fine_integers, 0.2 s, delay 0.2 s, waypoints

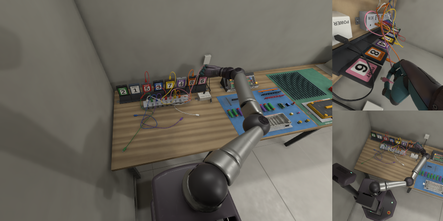R 756 -283 185, 94 4 -33, -4 100 -1, 2, tips 18 34 107, 19 57 109, 7 45 62, -10 44 55, -22 43 50. Base. Camera 16 137 760, 60 -12 -79, -19 -98 0
75558,-28322,18458,-486,19051,219,204,1757,3409,10667,1862,5678,10904,659,4548,6209,-1002,4390,5495,-2220,4268,5019,0,0,0

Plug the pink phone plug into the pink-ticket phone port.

75467,-28550,18066,-337,19576,685,54,1904,4611,10071,2057,4474,10185,661,4547,6137,-1023,4375,5544,-2163,4216,5062,-51,-49,1
